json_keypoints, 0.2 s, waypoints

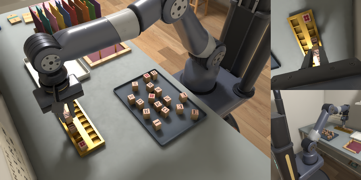R 641 -2 862, 0 0 -100, 100 -1 0, 19. Base. Camera 706 423 1390, -39 -55 -74, -82 58 0
{"arm": {"points": [641.0, -2.6, 982.2, 621.5, -2.2, 862.2, 660.6, -2.6, 862.2]}, "base": [0.0, 0.0, 0.000]}

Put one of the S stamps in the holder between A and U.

{"arm": {"points": [642.0, -3.8, 956.8, 624.9, -3.3, 836.8, 660.0, -3.9, 836.9]}, "base": [-0.3, -0.1, 0.000]}
